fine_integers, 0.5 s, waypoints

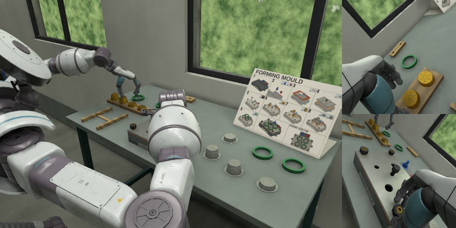R 598 -258 946, 0 0 -100, 72 70 0, 33, tips 21 31 153, 34 84 154, 9 84 154. L 732 299 956, 0 0 -100, -97 24 -1, 60, tips 21 -18 153, 34 -98 154, 9 -98 154. Base. Camera 37 -964 1511, 56 70 -44, 78 -63 -3
59814,-25806,94577,12252,28885,35,3316,2075,3072,15340,3369,8442,15446,858,8414,15408,73236,29888,95568,-19371,24696,-66,5973,2096,-1779,15297,3402,-9762,15438,935,-9822,15424,0,0,0

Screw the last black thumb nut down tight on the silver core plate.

59653,-25960,94595,13659,28256,28,610,2167,4090,15299,3372,7642,15405,857,7696,15415,73211,29886,95592,-19368,24694,-66,6003,2105,-1754,15297,3401,-9707,15438,933,-9750,15418,-6,-19,-5
